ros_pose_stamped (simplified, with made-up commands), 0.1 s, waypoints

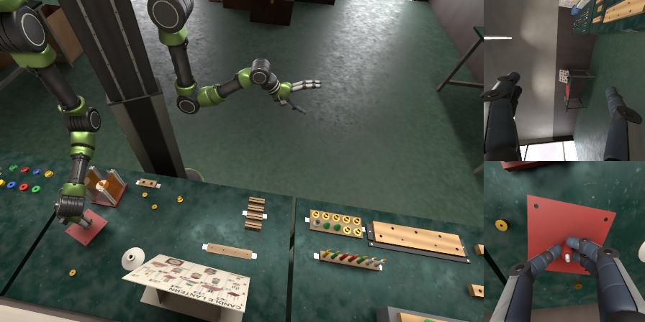R 313 -381 88, 0 0 -100, 59 81 0, 6, tips 0 -11 145, 12 11 146, -12 13 146. L 339 661 514, 49 86 -14, -7 -12 -99, 126, tips 0 75 145, 12 -74 147, -12 -74 147. Base. Camera 955 88 1176, -53 24 -81, 38 92 3
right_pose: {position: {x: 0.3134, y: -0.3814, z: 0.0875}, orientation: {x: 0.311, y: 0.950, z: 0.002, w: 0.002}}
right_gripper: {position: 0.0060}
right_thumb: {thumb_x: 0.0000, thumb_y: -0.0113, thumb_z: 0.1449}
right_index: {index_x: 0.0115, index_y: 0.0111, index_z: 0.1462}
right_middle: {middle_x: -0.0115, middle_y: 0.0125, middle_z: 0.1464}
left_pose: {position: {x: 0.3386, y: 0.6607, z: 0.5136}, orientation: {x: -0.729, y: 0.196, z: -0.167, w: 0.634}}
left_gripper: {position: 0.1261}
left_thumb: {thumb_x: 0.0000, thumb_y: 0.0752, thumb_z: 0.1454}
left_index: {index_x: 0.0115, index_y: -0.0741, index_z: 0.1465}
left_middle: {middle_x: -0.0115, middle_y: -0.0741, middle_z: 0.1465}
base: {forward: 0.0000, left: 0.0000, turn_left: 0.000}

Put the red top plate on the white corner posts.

right_pose: {position: {x: 0.3135, y: -0.3802, z: 0.0883}, orientation: {x: 0.309, y: 0.951, z: 0.002, w: 0.001}}
right_gripper: {position: 0.0000}
right_thumb: {thumb_x: 0.0000, thumb_y: -0.0058, thumb_z: 0.1423}
right_index: {index_x: 0.0115, index_y: 0.0074, index_z: 0.1447}
right_middle: {middle_x: -0.0115, middle_y: 0.0074, middle_z: 0.1446}
left_pose: {position: {x: 0.3390, y: 0.6628, z: 0.5124}, orientation: {x: -0.729, y: 0.200, z: -0.169, w: 0.632}}
base: {forward: -0.0062, left: -0.0241, turn_left: 0.000}
